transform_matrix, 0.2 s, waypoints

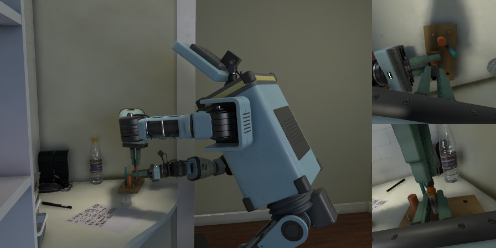R 581 71 68, 84 53 -9, 53 -85 0, 15. L 577 68 123, -1 0 -100, 99 16 -1, 14. Base. Camera -380 1300 506, 48 -87 -13, -87 -49 0
right matrix: 0.078 0.533 0.843 0.581 0.050 -0.846 0.530 0.071 0.996 0.001 -0.092 0.068; gripper: 0.015
left matrix: -0.165 0.986 -0.010 0.577 0.986 0.165 -0.002 0.068 0.000 -0.010 -1.000 0.123; gripper: 0.014
base: 0.000 0.000 0.000

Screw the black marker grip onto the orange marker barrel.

right matrix: 0.077 0.533 0.843 0.581 0.051 -0.846 0.531 0.071 0.996 0.002 -0.092 0.068; gripper: 0.000
left matrix: -0.160 0.987 -0.004 0.577 0.987 0.160 -0.004 0.068 -0.003 -0.004 -1.000 0.115; gripper: 0.000
